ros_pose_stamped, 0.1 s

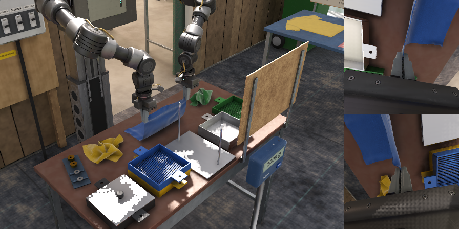R 502 -121 141, 0 1 -100, 100 0 0, 2. L 502 153 142, 0 -1 -100, -100 0 0, 2. Base. Camera 1512 -998 1049, -58 60 -55, 72 70 1
right_pose: {position: {x: 0.5016, y: -0.1210, z: 0.1414}, orientation: {x: -0.706, y: -0.708, z: -0.001, w: 0.004}}
right_gripper: {position: 0.0019}
left_pose: {position: {x: 0.5018, y: 0.1531, z: 0.1418}, orientation: {x: 0.706, y: -0.709, z: 0.001, w: 0.002}}
left_gripper: {position: 0.0018}
base: {forward: 0.0000, left: 0.0000, turn_left: 0.000}

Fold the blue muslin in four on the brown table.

right_pose: {position: {x: 0.4977, y: -0.1209, z: 0.1402}, orientation: {x: -0.706, y: -0.708, z: -0.001, w: -0.002}}
right_gripper: {position: 0.0000}
left_pose: {position: {x: 0.4988, y: 0.1551, z: 0.1406}, orientation: {x: 0.709, y: -0.706, z: 0.007, w: -0.004}}
left_gripper: {position: 0.0003}
base: {forward: 0.0000, left: 0.0000, turn_left: -0.001}
